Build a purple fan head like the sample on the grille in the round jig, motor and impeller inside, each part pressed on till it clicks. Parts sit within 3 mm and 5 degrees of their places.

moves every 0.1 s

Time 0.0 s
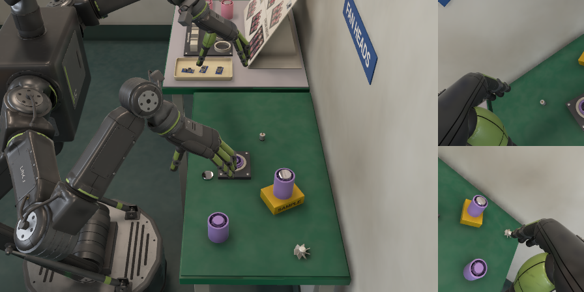C543 R491678434500600500600500504096t515488623i521606624m504606625r487607622l472604602e422672387 L502668518500600499400500496096t515512623i521394624m504394625r487393622l472396602e463643590

R499499501 L499499501
Rm500498500
Ri498500500m500481499r500489501l500498501
Ri496500500m500456485r500458494l502476507
Ri495500500m502444462r502436467l506446496
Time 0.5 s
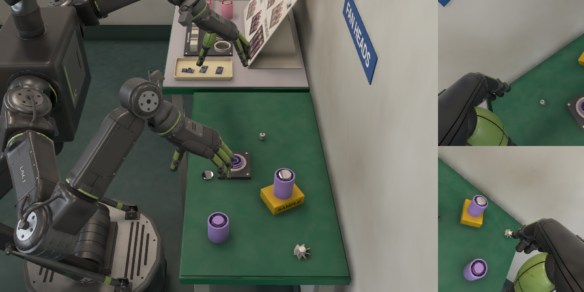C543 R491678434500600500600500504087t515488623i518605624m504574618r487579621l473591608e422672387 L502668518500600499400500496096t515512623i521394624m504394625r487393622l472396602e463643590

Rm502457456r503448447l507438468
Ri498500500m502481467r502476454l504461454
Rr501496475l502487462
Rm500499493l500501484
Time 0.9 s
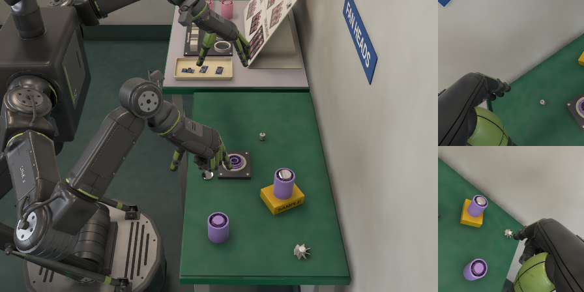C543 R491678434500600500600500504072t515488623i516605624m506544578r490540569l478539563e422672387 L502668518500600499400500496096t515512623i521394624m504394625r487393622l472396602e463643590

Rt500501500i499499500m500500496r500500496l501500495
R502502508t500511501i499489501l501500497 L496499508
R507508518t500512501 L491499520
R513514529t500514499i500485496l500500499 L487499532e488495531
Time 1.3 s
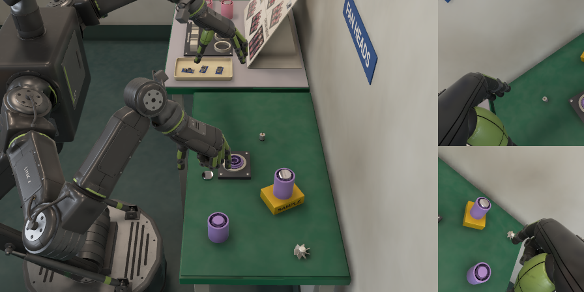C543 R493681438500600500600500504056t515498624i515595625m506544575r490540566l479539560e425674388 L499668523500600499400500496096t515512623i521394624m504394625r487393622l472396602e462644593

R518520538t500512494i500487489 L484499541e482492539
R520522543t500513486i501486483 L482498544e480498541
R520523544t500511484i501489486 L481499545
R520523543t501510488i502490493 L482498544
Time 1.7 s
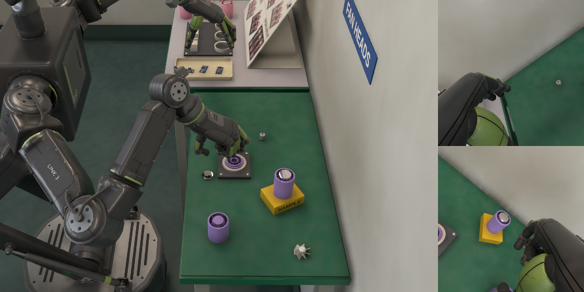C543 R502691456500600500600500504031t516514610i516577608m506544575r490540566l479539560e440680398 L492668542501600499400501496096t515512623i521394624m504394625r487393622l472396602e454643611

R520524543t501509495i500497500 L482498544
R521524544t501509497i501494498m500500498r500500499l500500499 L481499544
R521524544t501505499i501496500m500500499r500500501l501500500 L481499545
R520524543 L481499545
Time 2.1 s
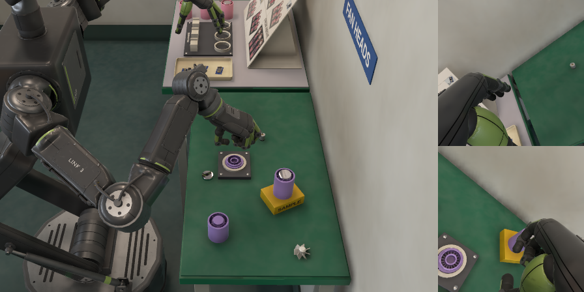C543 R511702475500600500600500504019t517523606i517570607m506544574r490540566l479539559e452686411 L484668561501600499400501496096t515512623i521394624m504394625r487393622l472396602e442648627

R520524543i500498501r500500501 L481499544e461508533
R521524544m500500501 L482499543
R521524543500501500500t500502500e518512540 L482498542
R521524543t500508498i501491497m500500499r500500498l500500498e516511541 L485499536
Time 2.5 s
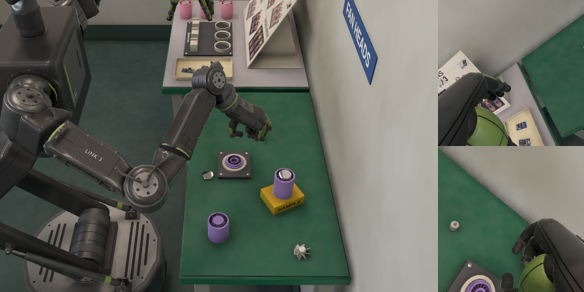C543 R520712494499600500600501503017t517524606i517569608m506544574r490540566l479539560e460690427 L477668579501600499400501496096t515512623i521394624m504394625r487393622l472396602e424652640

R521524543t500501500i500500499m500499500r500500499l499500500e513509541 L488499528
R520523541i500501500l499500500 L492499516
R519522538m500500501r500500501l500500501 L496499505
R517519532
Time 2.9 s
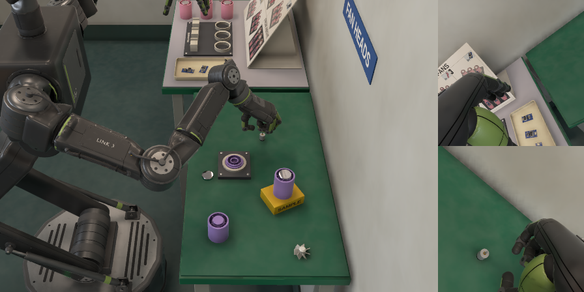C543 R529722512499600499600501503016t517525606i517568607m506543574r490540566l478539560e465693445 L474669586501600499400501496096t515512623i521394624m504394625r487393622l472396602e416654644

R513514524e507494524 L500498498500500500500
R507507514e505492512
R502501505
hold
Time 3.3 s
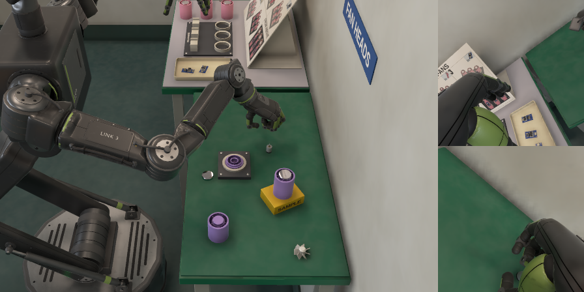C543 R532726518500600500600500503016t517525606i517569607m506543574r490540566l478539560e467691451 L474668586500600499400500496096t515512623i521394624m504394625r487393622l472396602e416654644

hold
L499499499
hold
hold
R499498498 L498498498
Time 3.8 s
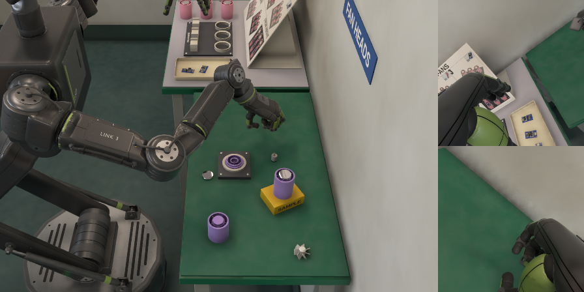C543 R532726518500600500600500503016t517525606i517569607m506543574r490540566l478539560e467691451 L474668586500600499400500496096t515512623i521394624m504394625r487393622l472396602e416654644

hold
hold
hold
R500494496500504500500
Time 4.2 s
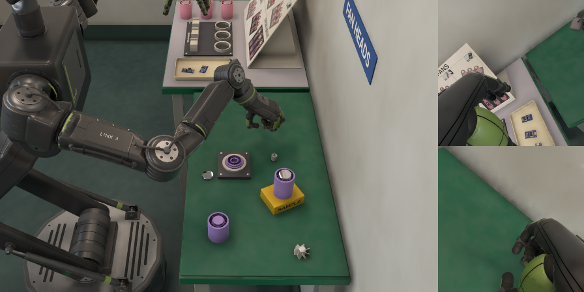C543 R532725517500600500600500503016t517525606i517569607m506543574r490540566l478539560e467691451 L474668585500600499400500496096t515512623i521394624m504394625r487393622l472396602e416654644

R501490492500508500500e503490499
R502492488500511500500e504486497
R503498485500514500500e504487498
R503501484500516500500e503488498 L499499499
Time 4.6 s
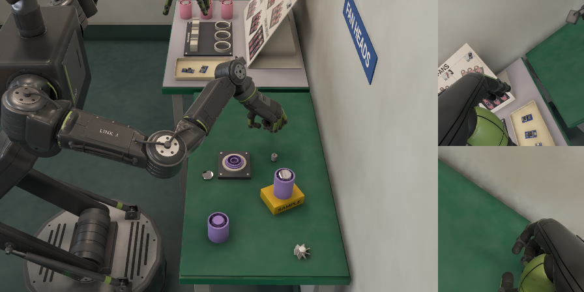C543 R533723513500600500599500487016t517525606i517569607m506543574r490540566l478539560e468686450 L474668585500600499400500496096t515512623i521394624m504394625r487393622l472396602e416654644

R503501484500517500500e503487499
R503500484500517500500e503488501
R503500484500517500500e504486503
R503500484499517500500e503488504
